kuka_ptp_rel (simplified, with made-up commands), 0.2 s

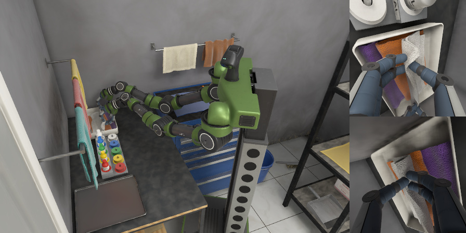R joints 10 55 54 31 -47 148, 901 -298 89, 45 11 -89, -86 -21 -46, 0, tips 0 -6 141, 12 6 143, -12 6 144. L joints -36 62 38 -56 -60 -118, 806 -141 87, 44 12 -89, 86 24 46, 1, tips 0 9 143, 12 -9 144, -12 -8 144. Torso joints 508. Base. Camera 104 1129 1104, 15 -80 -58, -98 -18 0

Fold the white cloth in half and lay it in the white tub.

R: PTP_REL {A1 -0.18, A2 0.21, A3 -0.21, A4 -1.49, A5 -0.57, A6 1.04}
L: PTP_REL {A1 0.09, A2 0.26, A3 -0.28, A4 1.34, A5 -0.10, A6 -0.84}
L: GRIP(0.0)
L: SET_index({index_x 0.0, index_y 1.5, index_z -0.9})
